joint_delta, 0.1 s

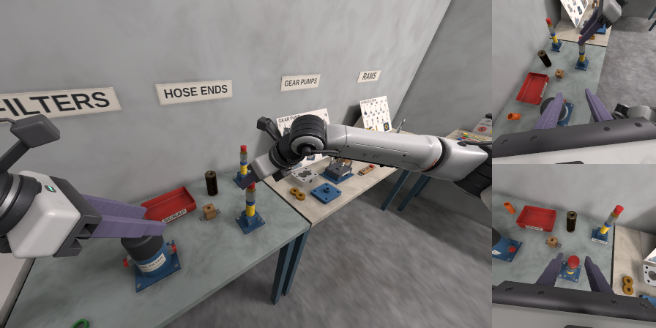R joints 94 51 -86 115 -110 67 43, 551 -143 1001, 55 25 -79, 42 -91 0, 54. L joints 73 53 -45 134 -95 87 29, 408 110 1064, 41 -45 -79, -74 -67 0, 56. Torso joints 339. Base. Camera 156 -23 1329, 82 -21 -54, -25 -97 0

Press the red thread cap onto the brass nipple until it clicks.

R503504502505505504499500 L500500500501500500500500 B500500500
